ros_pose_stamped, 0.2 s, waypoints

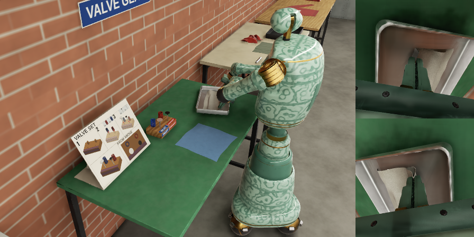R 470 -266 30, 42 14 -90, -85 -28 -44, 2. L 400 -54 29, 42 14 -90, 85 28 44, 2. Base. Camera -249 1738 1151, 40 -74 -54, -88 -48 0
right_pose: {position: {x: 0.4704, y: -0.2658, z: 0.0295}, orientation: {x: -0.789, y: 0.570, z: -0.135, w: 0.184}}
right_gripper: {position: 0.0020}
left_pose: {position: {x: 0.4002, y: -0.0544, z: 0.0294}, orientation: {x: 0.571, y: 0.789, z: 0.183, w: 0.133}}
left_gripper: {position: 0.0020}
base: {forward: 0.0000, left: 0.0000, turn_left: 0.000}

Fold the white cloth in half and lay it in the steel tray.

right_pose: {position: {x: 0.4643, y: -0.2685, z: 0.0255}, orientation: {x: -0.787, y: 0.569, z: -0.139, w: 0.194}}
right_gripper: {position: 0.0019}
left_pose: {position: {x: 0.3939, y: -0.0559, z: 0.0250}, orientation: {x: 0.569, y: 0.787, z: 0.196, w: 0.138}}
left_gripper: {position: 0.0019}
base: {forward: 0.0000, left: -0.0002, turn_left: 0.000}
